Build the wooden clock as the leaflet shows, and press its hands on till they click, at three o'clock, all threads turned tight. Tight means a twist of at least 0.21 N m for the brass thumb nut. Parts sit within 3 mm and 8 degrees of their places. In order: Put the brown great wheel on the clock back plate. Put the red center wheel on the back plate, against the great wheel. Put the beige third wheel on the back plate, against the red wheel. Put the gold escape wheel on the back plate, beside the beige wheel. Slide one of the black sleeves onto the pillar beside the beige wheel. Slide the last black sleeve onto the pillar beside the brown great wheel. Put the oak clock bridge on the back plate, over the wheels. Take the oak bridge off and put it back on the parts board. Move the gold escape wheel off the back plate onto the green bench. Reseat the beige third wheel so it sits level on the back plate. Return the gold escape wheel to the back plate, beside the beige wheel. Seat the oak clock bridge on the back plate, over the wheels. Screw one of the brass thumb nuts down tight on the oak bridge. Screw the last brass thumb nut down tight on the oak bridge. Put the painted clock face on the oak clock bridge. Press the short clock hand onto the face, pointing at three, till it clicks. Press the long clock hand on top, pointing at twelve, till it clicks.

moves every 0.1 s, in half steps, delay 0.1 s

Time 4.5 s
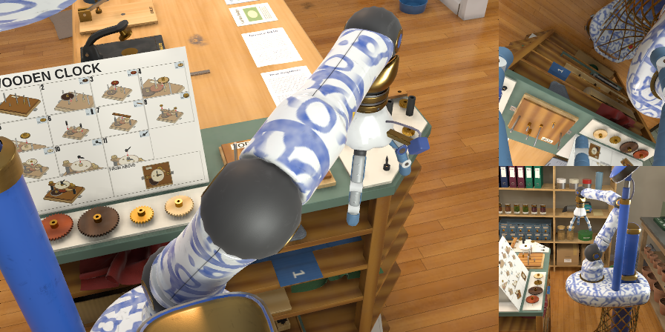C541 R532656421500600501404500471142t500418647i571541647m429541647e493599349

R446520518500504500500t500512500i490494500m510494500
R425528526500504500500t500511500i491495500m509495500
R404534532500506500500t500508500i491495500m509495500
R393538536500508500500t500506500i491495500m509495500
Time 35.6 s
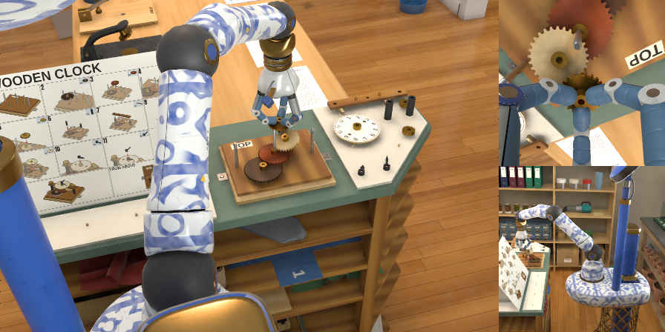C541 R506699518500600500432500573011t500486632i512506632m489506632e469614448

R500514498
R498520500
R498522500
R500522502
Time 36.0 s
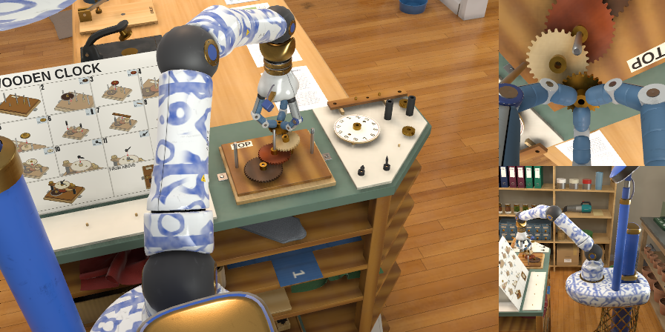C541 R506702517500600500432500573011t500486632i512506632m489506632e469615449

R500518502
R500512500
hold
hold
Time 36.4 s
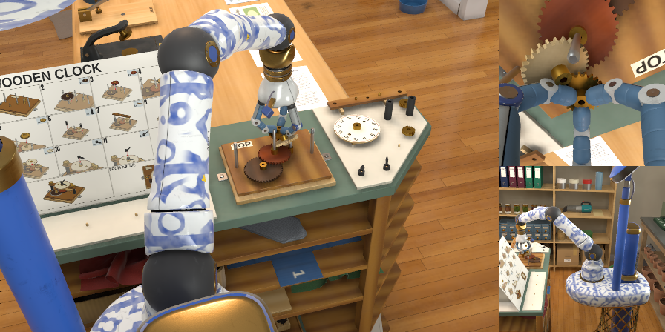C541 R506705518500600500432500573011t500486632i512506632m489506632e469616449

Ri495496497m504498498
R500498500t500501499i498499499m501499499
R500490500t500499500i501500500m499500500
R500478498t500498500i501501500m499501500
R500462498t500498500i502501500m499501500e493492493
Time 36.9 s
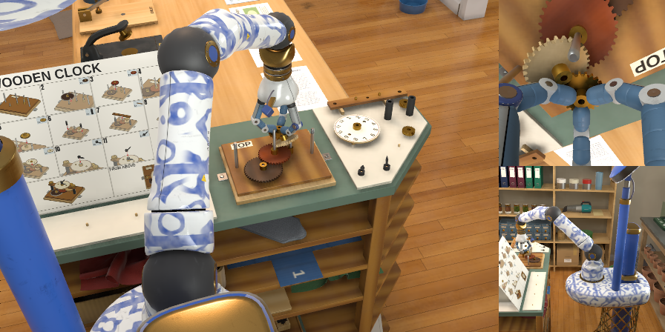C541 R506704518500600500432500573013t500485632i512507633m488507632e469616449

R500450500t500496500i504502500m497502500
R498444502t500491500i509505500m491505500
R500444500t500492501
R502456500m494504501
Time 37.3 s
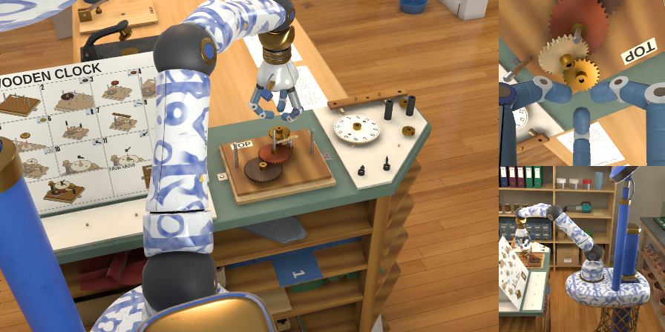C541 R505693518500600501432500573025t500478632i518510632m483510632e468613447

R502472500m497502501
R500486500
hold
hold
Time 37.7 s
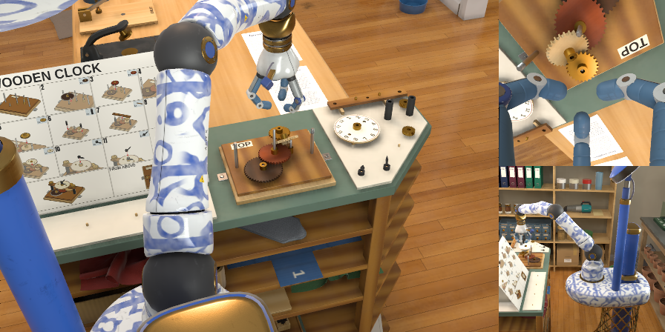C541 R506687518500600500432500573034t500475633i522512633m479512633e469612446

hold
B500499500
B500495500
B499489500
B499482500
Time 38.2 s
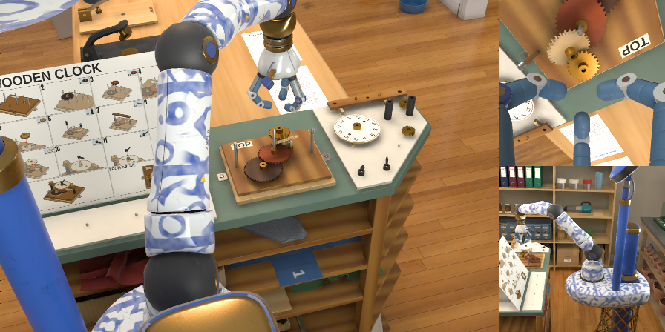C541 R507687518500600500432500573034t500475633i522512633m479512633e469612446

R502500498 B498477500
B498472500
B498467500
B497462500
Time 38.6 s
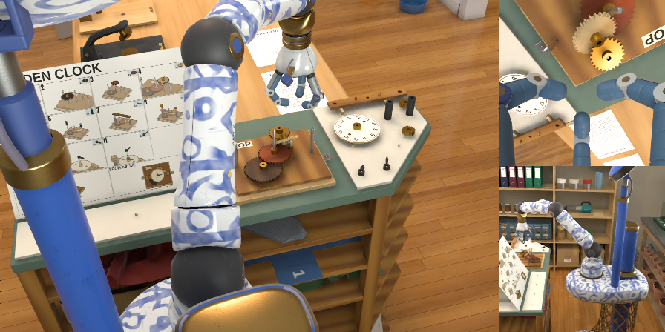C541 R518687520500600500432500573034t500475633i522512633m479512633e479612448

B497458500
B497455500
B497452500
B496449499
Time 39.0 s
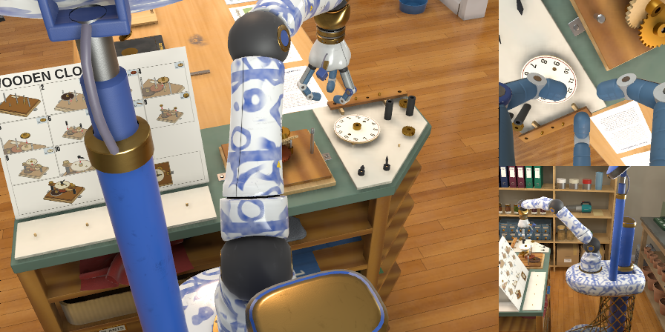C541 R539688525500600500432500573034t500475633i522512633m479512633e502612453

B496447499
B496445500
B497445500
B497445500
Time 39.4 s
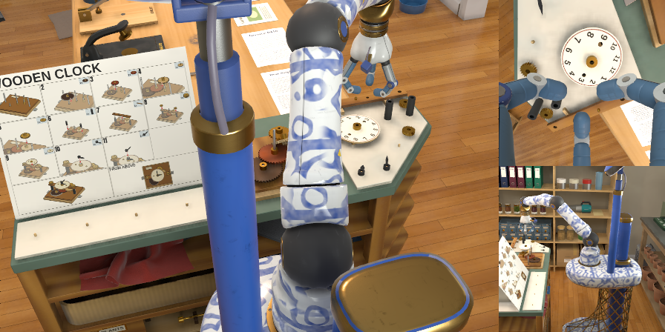C541 R563688530500600500432500573034t500475633i522512633m479512633e525612459

B496445500
B496446500
B496449500
B497452500
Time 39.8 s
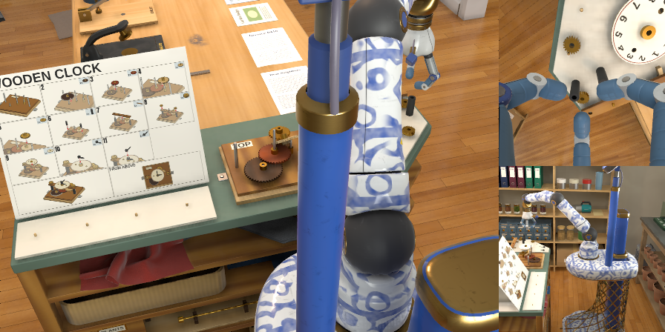C541 R583688535500600500432500573034t500475633i522512633m479512633e543612463

B497454500
B497458499
B497462499
B498466500
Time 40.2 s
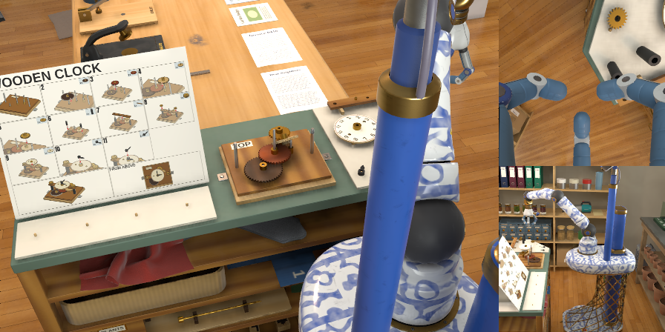C541 R604688540500600500432500573034t500475633i522512633m479512633e567612468

B498471500
B498476500
B499481500
B500487500
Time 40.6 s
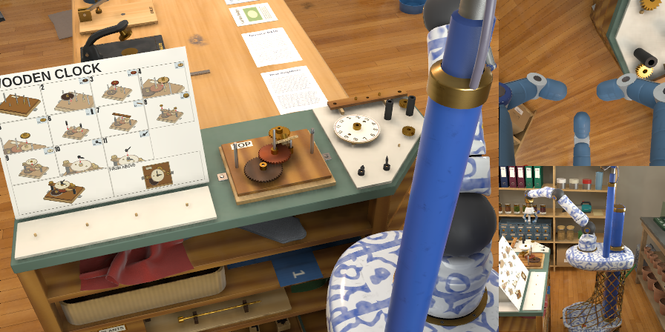C541 R614688542500600500432500573034t500475633i522512633m479512633e576612470

B500494500
hold
hold
hold
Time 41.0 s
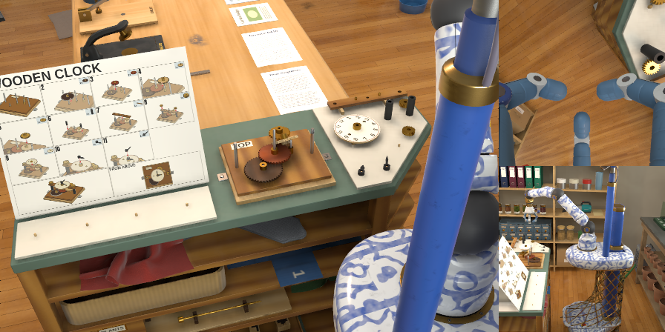C541 R616688543500600500432500573034t500475633i522512633m479512633e579612471

hold
R488504501500492500500
R474508503500484500500
R463512504500476500500
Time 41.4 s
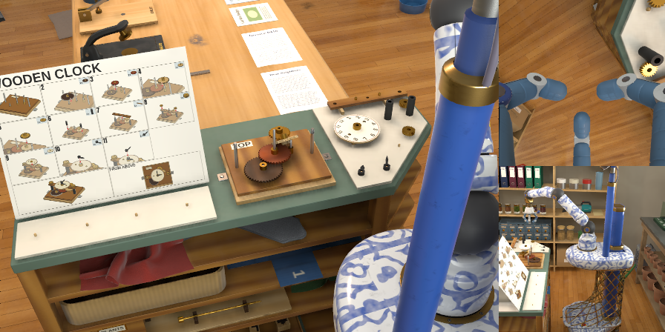C541 R614688543500600500428500569034t500475633i522512633m479512633e578611471

R459516506500470500500
R459514506500468500500
R461514504500466500500
R463514504500466500500
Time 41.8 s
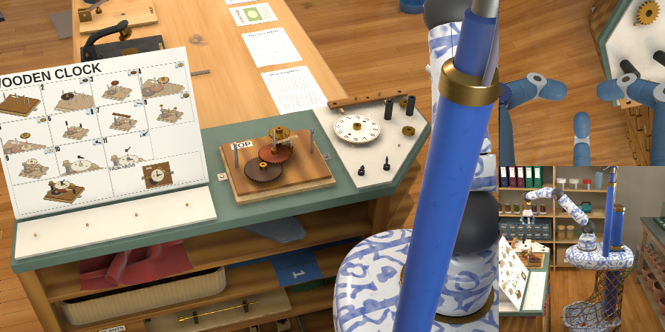C541 R605692544500600500413500550034t500475633i522512633m479512633e575610470

R463514506500468500500
R461514506498468502500
R459516504498466500500
R459520506500466500500
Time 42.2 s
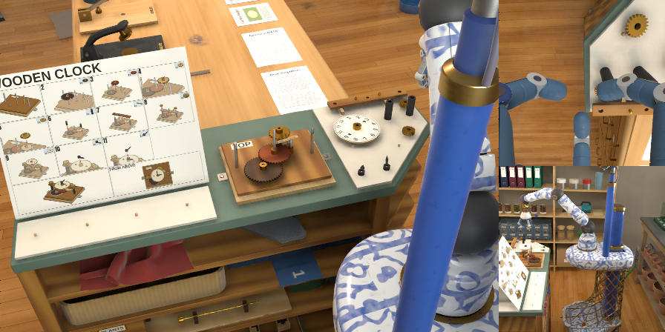C541 R596695545500600500403500526034t500475633i522512633m479512633e573611470

R457522505500470500500
R465522504500482500500
R474518503
R488510501
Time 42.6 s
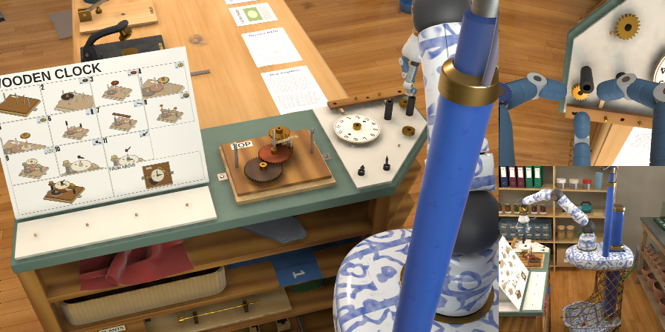C541 R589700546500600500401501512034t500475633i522512633m479512633e571611471

hold
hold
hold
R500514502t500507500i496498500m504497500
R497528506
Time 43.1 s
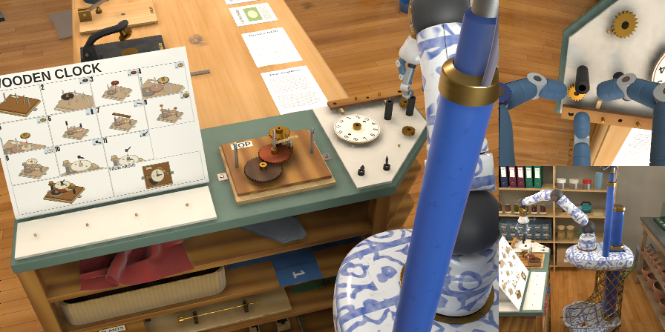C541 R588701546500600500401500512034t500475633i522512633m479512633e571612471

R498536504i496498500m505497500
R500534502t500504500i496498500m505498500
R500526500i496498500m505498500
R500516500t500503500i496497500m505498500
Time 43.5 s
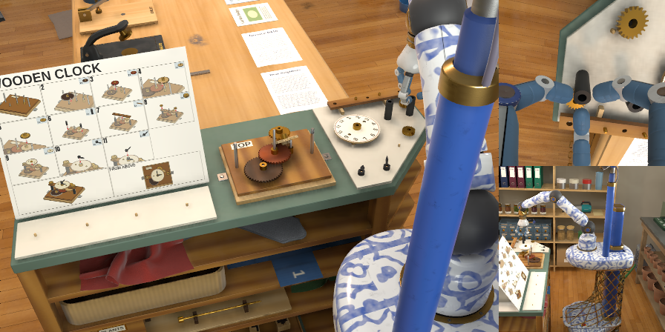C541 R588707547500600500401500512022t500482633i517510633m483509633e570614473

R500506500t500504500i496497500m505497500
Rt500504500i496497500m505497500
Rt500500499i498499499m501499499
Rt500502497i496498496m504497496
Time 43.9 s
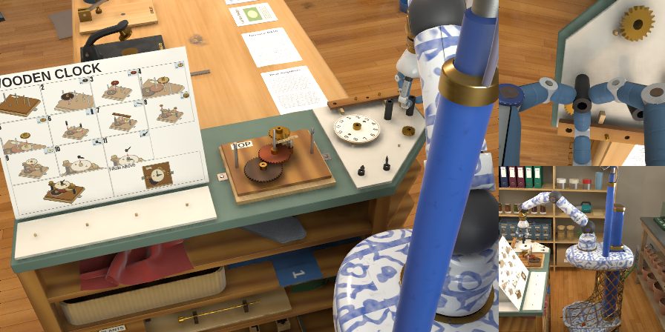C541 R588710547500600500401500512014t500485634i514508634m488507634e570615474

Rt500504496i493497494m506496494
Ri493496495m507496494
hold
Ri495497497m506497496
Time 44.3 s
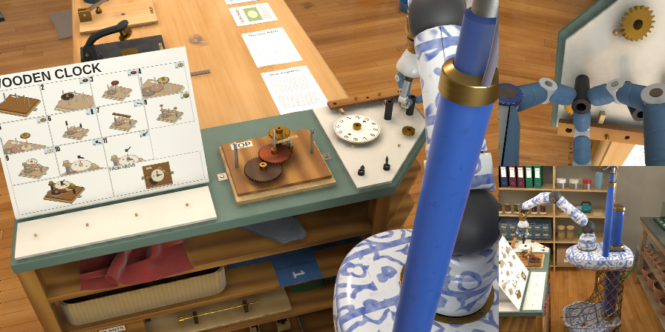C541 R588710547500600500401500512013t500485632i513507631m489507632e570615474

R500488500
R500474498
R498454498e493486487
R494438495e492482481
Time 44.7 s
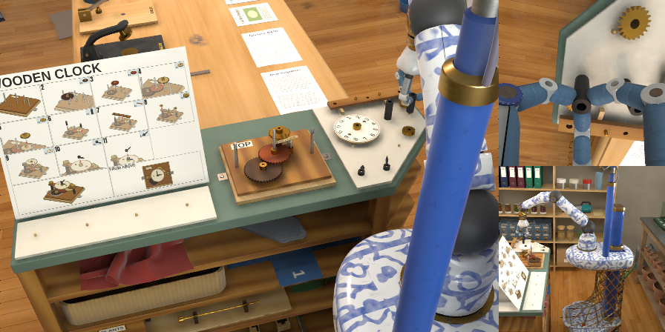C541 R588706547500600500401500512013t500485632i513507632m489507632e570613472

R485432490e493476475
R475438485e491474473
R466448480e487474470
R456460475e483474468
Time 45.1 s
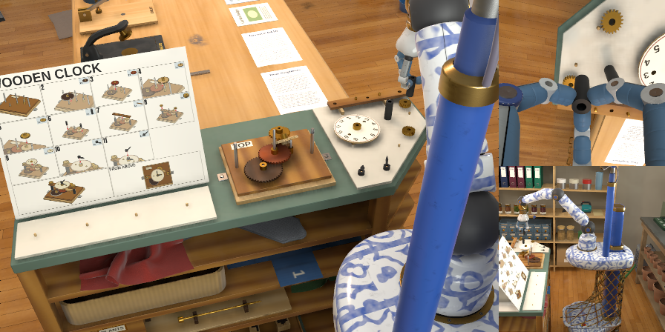C541 R585693545500600500401500512013t500485632i513507632m489507632e569609468

R447472468e480472464
R436482461e476472461
R421492451
R408496444
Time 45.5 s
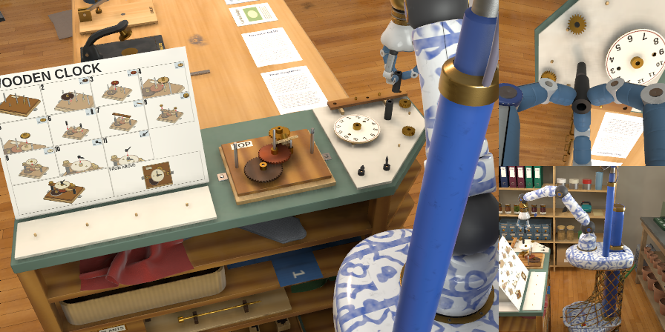C541 R571686537501600500401500512013t500485632i513507632m489507632e563601457

R398498441
R394500438
R394500438
R396498436i495496497m505496497
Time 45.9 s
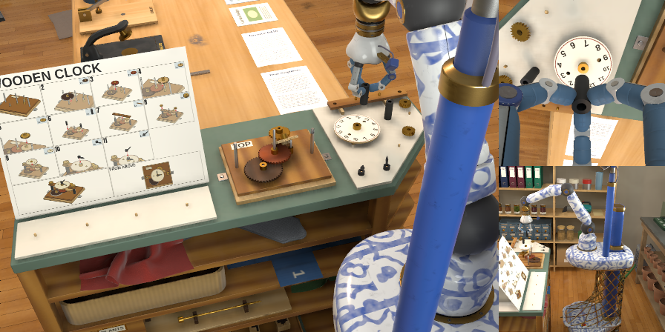C541 R551686525501600500401500512013t500485632i513507632m489507632e559596448

R400500439
R411500448
R436504463
R458508475
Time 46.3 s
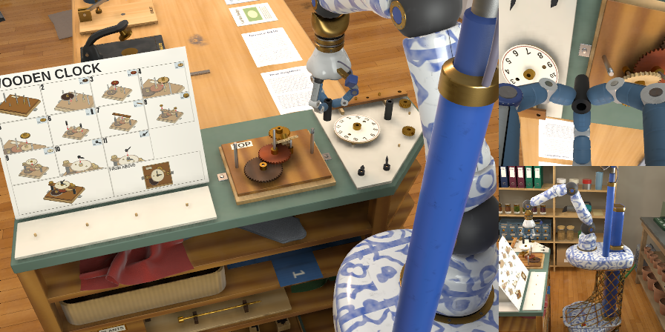C541 R529686512501600500401501512013t500485632i513507632m489507632e555594440

R481506488
hold
hold
hold
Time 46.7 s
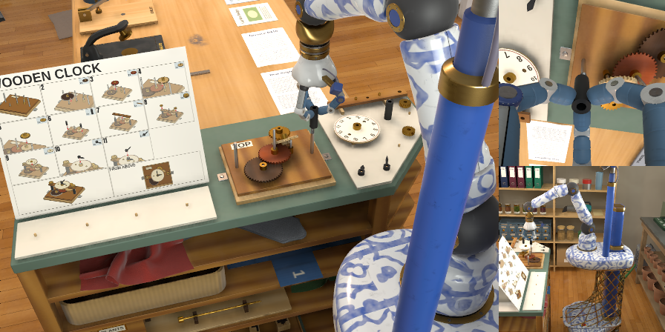C541 R524687508500600499401500512013t500485632i513507632m489507632e553594439

R498506502
R494514501500500498500
R496520502
R498524500
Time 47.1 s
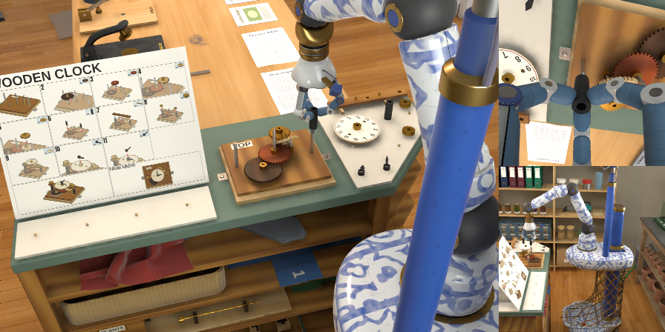C541 R523689509501600499401501512013t500485632i513507632m489507632e552595440

R500536500
R500548500e480512514
R500554500
R500552500500498500500
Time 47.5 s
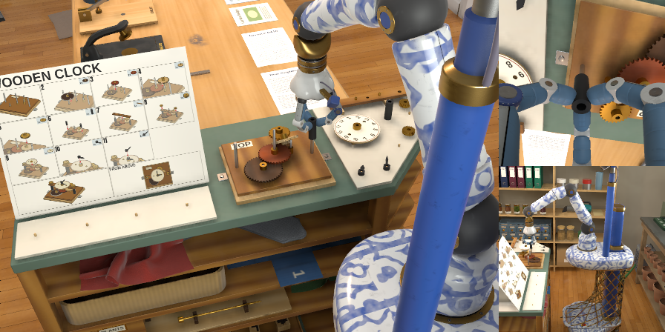C541 R523698509501600499401501512013t500485632i513507632m489506632e549597443

R500540500
R500526502
hold
R500504500
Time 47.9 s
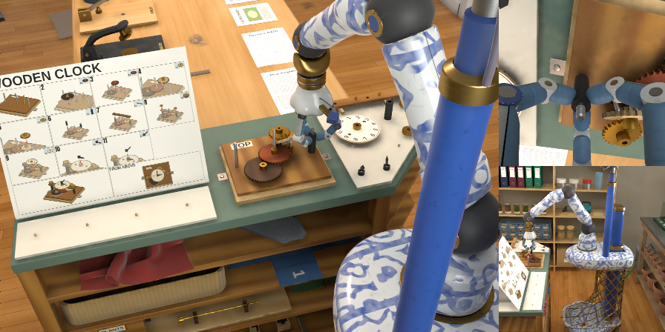C541 R523706509501600499401501511013t500485632i514506632m489506632e547599446

hold
hold
R500498502t500504498i495498498m503497498
R500494502t500501499i498499499m501499499
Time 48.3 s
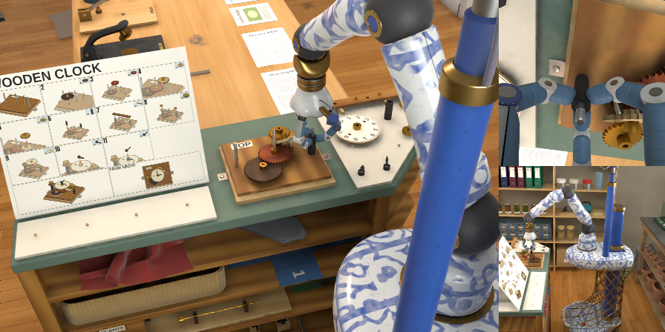C541 R523706509501600499401501511013t500485632i513506632m489506632e547599446

R500482500t500499500i501500500m499500500
R500468500t500499500i501501500m499501500
R502450500t500498500i502501500m498501500
R506444505t500498499i502501499m498501499
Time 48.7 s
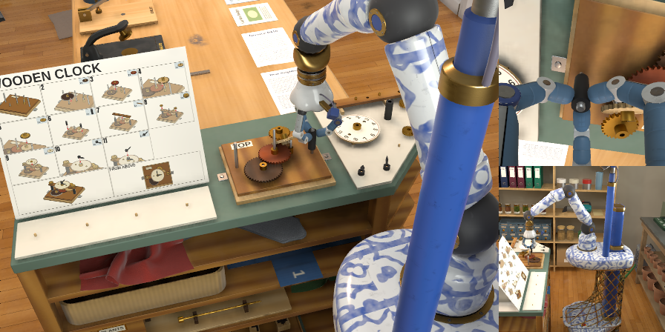C541 R523700509501600499401501511016t500483633i515507632m488507632e549597443

R521460514t500494500i505503500m494504500
R539482528t500493500i507505500m492505500
R563496545i505504500
R584504557i503503500
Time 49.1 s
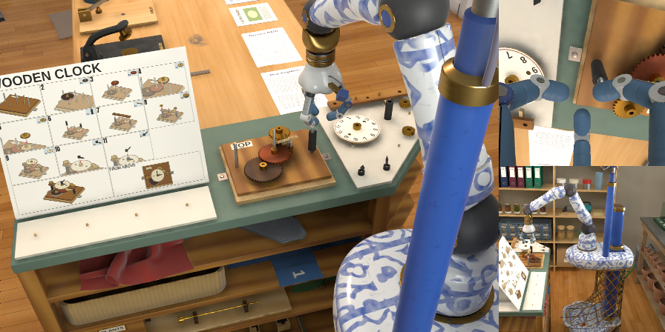C541 R532694515501600499401501511031t500476633i521511632m481511632e553596445

R598504565m498501500
R601506569
R601506569502500500500
R599506569
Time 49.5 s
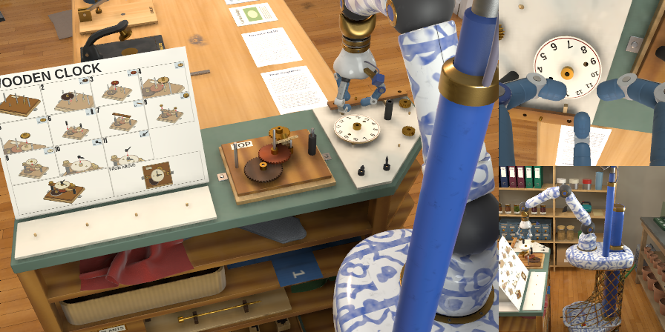C541 R553695530501600499401501511034t500475632i522512632m479512632e558601455

R594508565502500500500e524532553
R584512557e523534549
R562516541502500500500e520528538
R538518524
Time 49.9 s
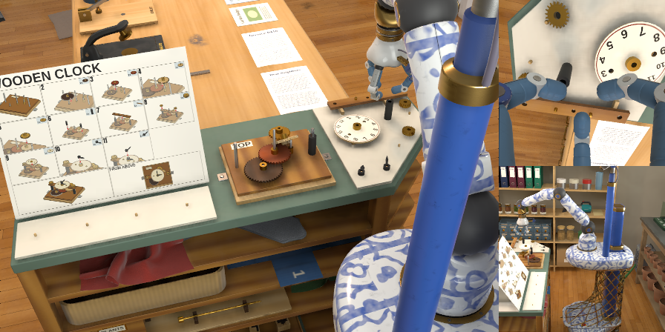C541 R570697541500600499401500511034t500475632i522512632m479512632e562606464

R515512512
hold
hold
hold
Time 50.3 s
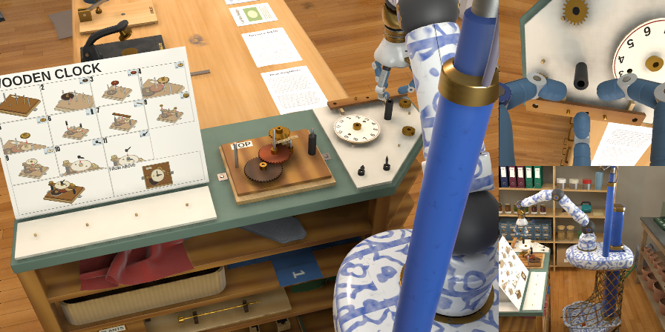C541 R573700544500600500401500511034t500475632i522512632m479512632e564609467

R500514498t500504500i498499500m502499500
R502532498t500506500i496498500m504498500
R502538500
R500536502t500504500i496498500m504498500
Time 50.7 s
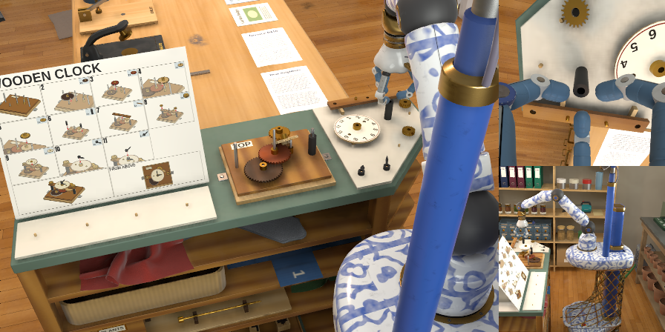C541 R573705544500600500401500511026t500480632i519511632m482511632e564610469

R500528500t500503500i496498500m504498500
R500516500t500503500i496498500m504498500
R500506498t500503500i496498500m504497500
Rt500504500i496498500m504497500
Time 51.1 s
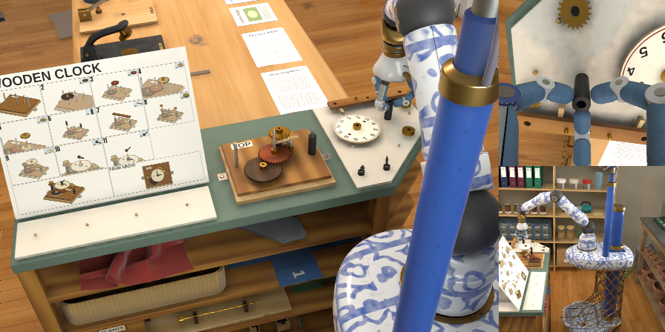C541 R573709543500600500401500511018t500483633i515509632m486509632e564612470

R500500500t500504500i496498500m504497500
Rt500499500i500499500m500499500
Rt500501498i498498498m503498498
Rt500503497i495497496m505497496
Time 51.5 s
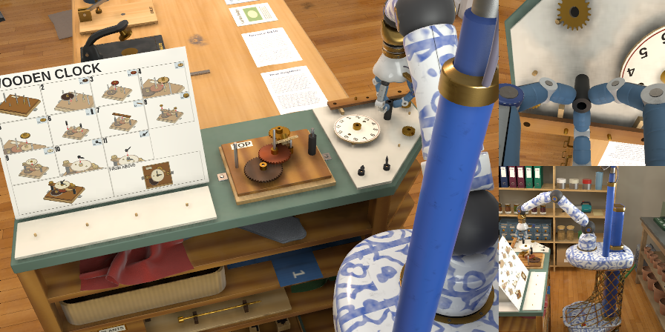C541 R573709543500600500401500511015t500484633i514508633m487507633e564612470

Rt500505496i493496495m507496495
R500498500t500505497
R500488500
R498474500
